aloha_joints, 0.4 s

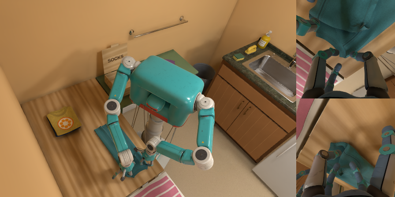R joints 79 0 -78 43 -93 79 -10, 475 54 63, -12 4 -99, -40 -92 1, 33, tips 0 -23 123, 95 0 109, 0 23 123, -30 0 123. L joints 80 41 -99 116 -112 64 -14, 361 121 63, 9 -4 -100, -37 -93 0, 33, tips 0 23 123, 30 0 123, 0 -24 123, -97 0 107. Torso joints 477. Base. Camera 956 286 1374, -61 -25 -76, -52 84 14
[1.395, 0.717, -1.724, 2.033, -1.963, 1.120, -0.251, 0.26, 0.000, 0.023, 0.123, 0.030, 0.000, 0.123, 0.000, -0.024, 0.123, -0.097, 0.000, 0.107, 1.381, 0.002, -1.367, 0.756, -1.617, 1.373, -0.169, 0.26, 0.000, -0.023, 0.123, 0.095, 0.000, 0.109, 0.000, 0.023, 0.123, -0.030, 0.000, 0.123, 0.477, 0.000, 0.000, 0.000]

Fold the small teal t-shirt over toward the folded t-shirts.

[1.369, 0.701, -1.736, 2.009, -1.993, 1.107, -0.249, 0.26, 0.000, 0.023, 0.123, 0.029, 0.000, 0.123, 0.000, -0.024, 0.123, -0.097, 0.000, 0.107, 1.366, -0.030, -1.375, 0.697, -1.622, 1.354, -0.200, 0.26, 0.000, -0.023, 0.123, 0.097, 0.000, 0.107, 0.000, 0.024, 0.123, -0.030, 0.000, 0.124, 0.477, 0.000, 0.000, 0.000]
